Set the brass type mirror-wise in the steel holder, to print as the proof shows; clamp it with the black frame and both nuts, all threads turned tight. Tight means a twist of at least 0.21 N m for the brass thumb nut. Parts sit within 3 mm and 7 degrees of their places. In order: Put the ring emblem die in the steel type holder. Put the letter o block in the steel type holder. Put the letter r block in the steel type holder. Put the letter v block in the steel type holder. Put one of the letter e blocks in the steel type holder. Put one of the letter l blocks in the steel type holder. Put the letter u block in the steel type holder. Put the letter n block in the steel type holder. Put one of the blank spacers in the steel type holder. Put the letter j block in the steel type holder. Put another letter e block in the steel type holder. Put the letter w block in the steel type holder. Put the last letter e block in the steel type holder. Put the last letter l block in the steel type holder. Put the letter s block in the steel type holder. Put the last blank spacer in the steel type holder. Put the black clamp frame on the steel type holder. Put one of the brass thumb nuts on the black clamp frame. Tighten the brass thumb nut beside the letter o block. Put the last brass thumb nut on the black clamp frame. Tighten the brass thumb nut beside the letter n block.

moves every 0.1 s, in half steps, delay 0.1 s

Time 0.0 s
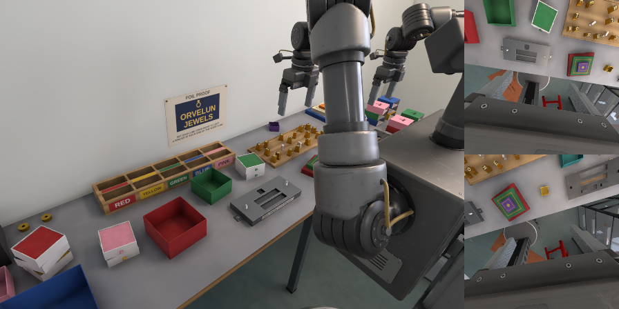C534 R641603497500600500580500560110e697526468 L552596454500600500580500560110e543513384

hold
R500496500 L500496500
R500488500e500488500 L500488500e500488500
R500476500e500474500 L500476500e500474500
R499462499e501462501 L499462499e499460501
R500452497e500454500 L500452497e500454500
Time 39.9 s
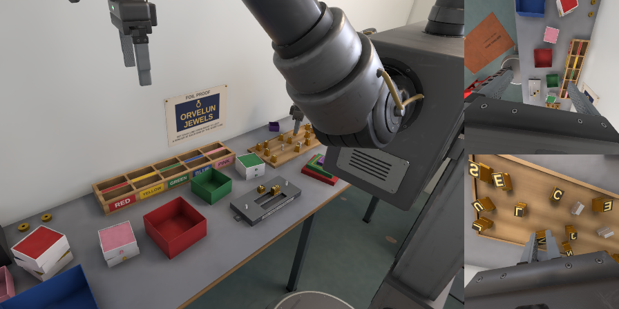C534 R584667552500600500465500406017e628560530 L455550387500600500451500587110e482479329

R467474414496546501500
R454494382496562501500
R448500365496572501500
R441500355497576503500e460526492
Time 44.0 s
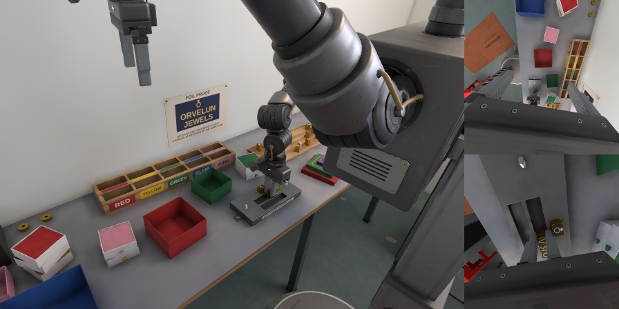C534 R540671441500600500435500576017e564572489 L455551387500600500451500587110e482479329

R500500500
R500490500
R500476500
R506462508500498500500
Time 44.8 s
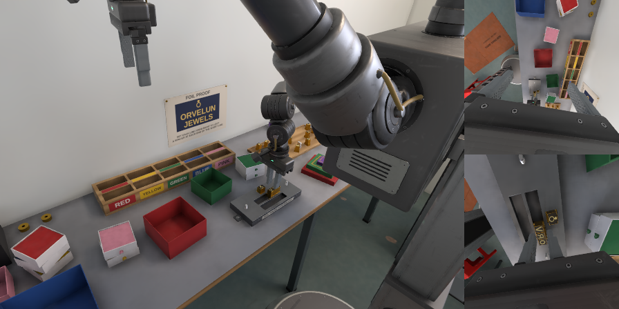C534 R544663447500600500434500575022e569565498 L455551386500600500451500587110e482479329

R579500620500488500500
R585502625500488500500
R585500628500488500500
R583500627500488500500
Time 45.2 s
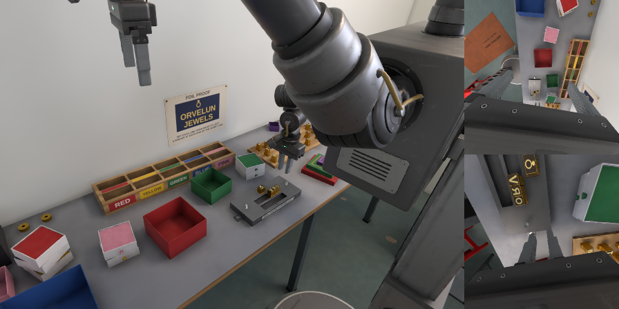C534 R557663467500600500429500570022e583562512 L455551387500600500451500587110e482479329

R583500627500488500500e629472565
R583500627500488500500
R583498627500488500500
R583498627500488500500e643496531
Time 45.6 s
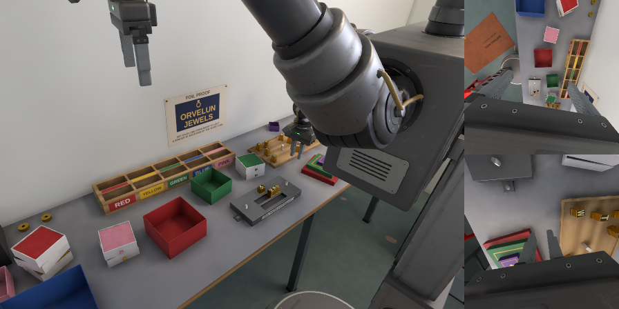C534 R575663495500600500423500563022e616556528 L455551387500600500451500587110e482479329

R582500625501488499500
R583502627501488499500
R582500628500488500500
R582500625500488500500e598498498
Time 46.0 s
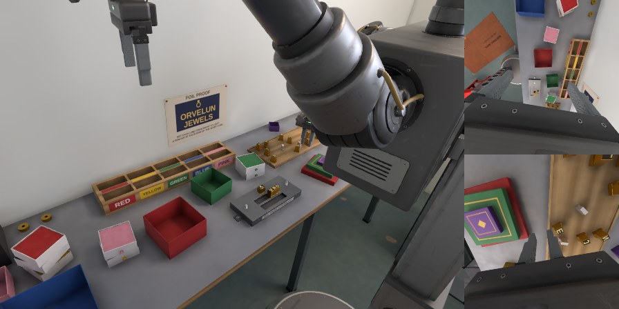C534 R589663516500600500418500558022e634556531 L455550387500600500451500587110e482479329

R582498625500488500500
R579504617501488499500
R569508607501490501500
R552514579503492500500
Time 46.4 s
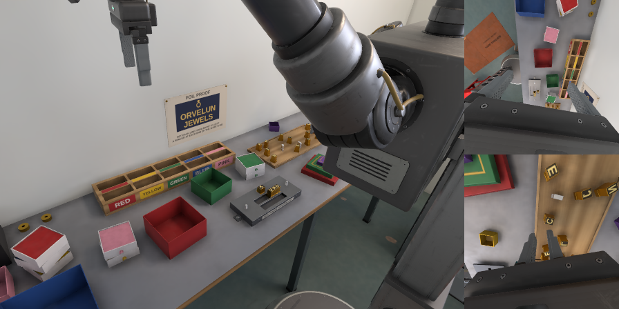C534 R604663540500600499414501551022e651555530 L455550387500600500451500587110e482479329

R533514549
R512510523
R504504507500498500500
hold
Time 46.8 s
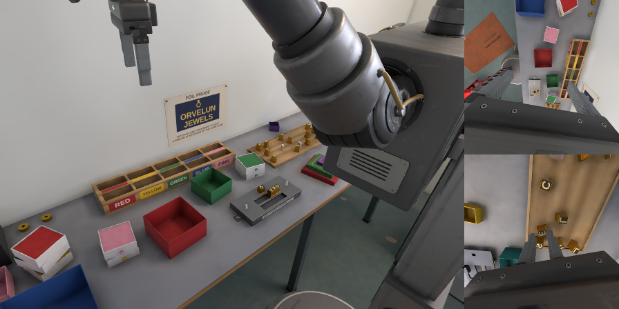C534 R612666552500600500413500548022e653556530 L455550387500600500451500587110e482479329

R500500500
hold
hold
hold
R499514499
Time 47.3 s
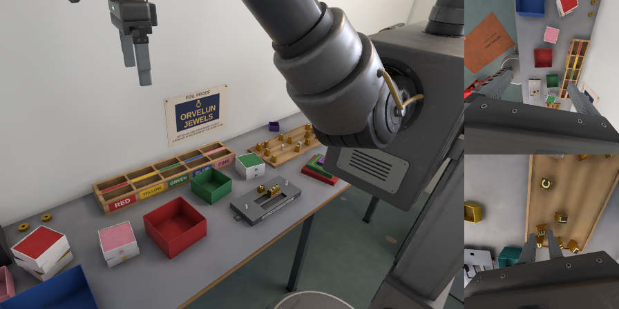C534 R612666552500600500412500548022e653556530 L455551387500600500451500587110e482479329

R499528499500502500500
R499536499
R499534499
R500522500
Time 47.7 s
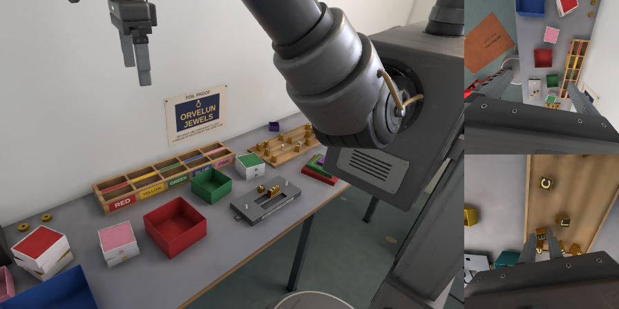C534 R611671552500600500413500549022e652559530 L455551387500600500451500587110e482479329

R500510500500500500478
R500500500
hold
hold
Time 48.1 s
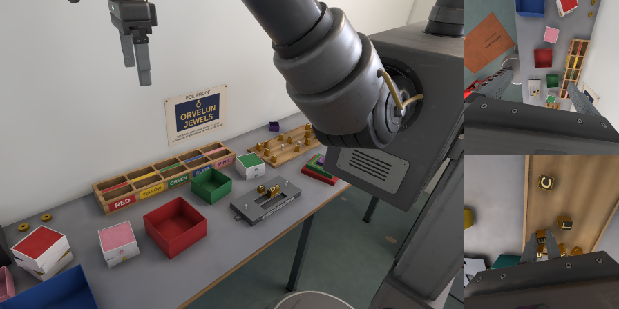C534 R611673552500600500413500548017e650561530 L455551387500600500451500587110e482479329

R500496500
R500482500
R499464499e509474503
R494442492e518462501
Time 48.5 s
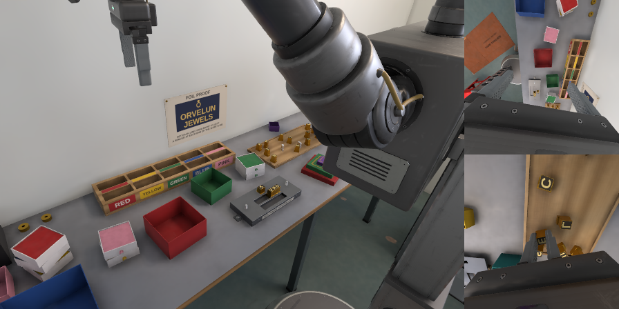C534 R611670552500600500413500549017e651559530 L455551387500600500451500587110e482479329

R487432479e520454500
R468448452501504501500
R448474421501508501500
R427494392501510501500
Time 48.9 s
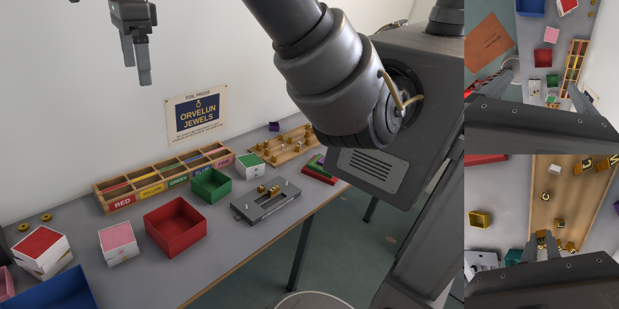C534 R607661546499600501413499550017e654553530 L455550387500600500451500587110e482479330

R418500378501510501500
R414500371500512503500e425516505
R414500368500512503500e410514504
R414498368500512503500e394514500
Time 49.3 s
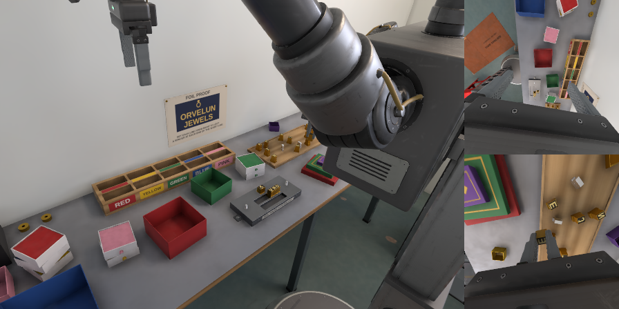C534 R592660523498600502417497556017e645555531 L455550387500600500451500587110e482479330

R414500368501512504500e378520490
R413500369501512504500
R414500371501512501500
R414498371501512501500
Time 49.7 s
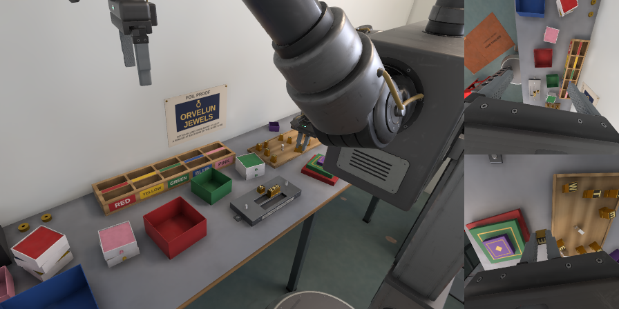C534 R576660497496600503422495562017e622559529 L455550387500600500451500587110e482479329

R415498369501512501500
R414500368501512504500e348520424
R415500369501512504500
R414498371503512503500e352498394
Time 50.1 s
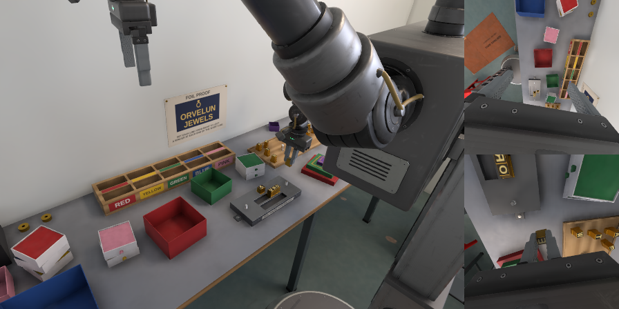C534 R557660469494600505428492569017e586565514 L455551387500600500451500587110e482479330

R414498371503512503500e362490384
R417498376503512503500e382494381
R427502386501510501500e410508389
R445510413500508503500
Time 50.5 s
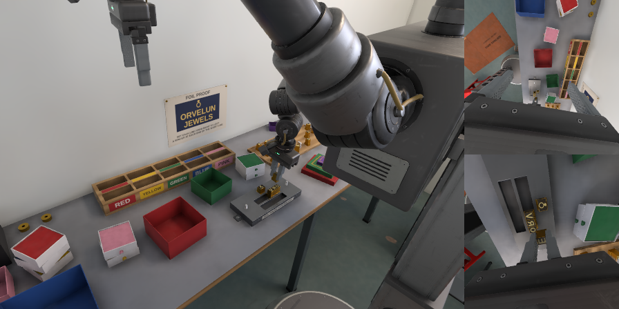C534 R543660448494600507433490574017e567564497 L455551386500600500451500587110e482479329

R466522447
R486530477
R496532493500502500500
R501522501
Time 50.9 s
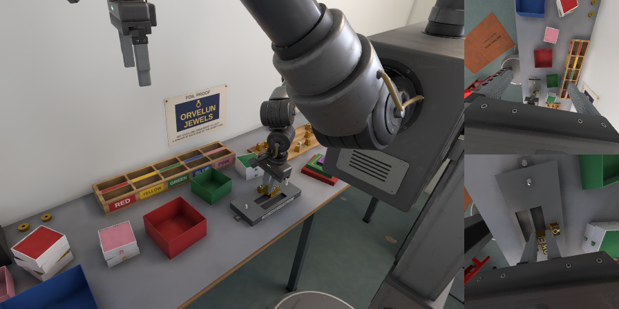C534 R537666438493599508435490576017e559569483 L455550387500600500451500587110e482479330

hold
hold
hold
hold
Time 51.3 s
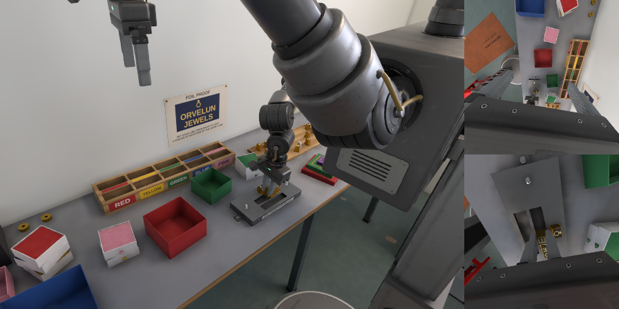C534 R537667438493599508436490576017e559570483 L455551386500600500451500587110e482479329

hold
R501506501
R501510501
R503512500
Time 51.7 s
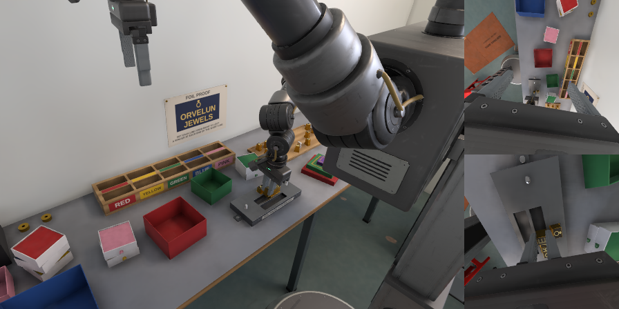C534 R537667438493599508436490576017e559571483 L455551387500600500451500587110e482479329

R501508499
R501510501496500496500
R500512503489500492500
R501514504487500490500
